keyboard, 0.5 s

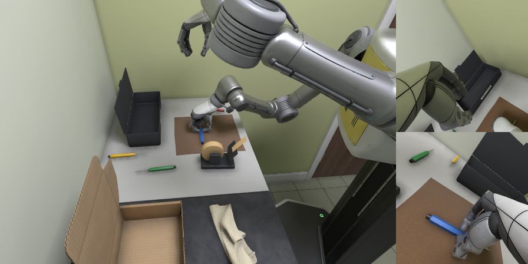R 21 654 778, 0 100 0, -100 0 -2, 1, tips 18 39 122, 19 62 124, 7 49 68, -11 46 61. L -2 304 786, 0 100 0, 96 0 -27, 32, tips 15 -27 134, 25 -75 135, 6 -75 135, -11 -75 131. Base. Camera 1464, 1 65 76, 100 -1 0

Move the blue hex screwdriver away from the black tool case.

R> r4 s1 thumb 0 -9 3 index -2 9 3 ring 0 -1 0
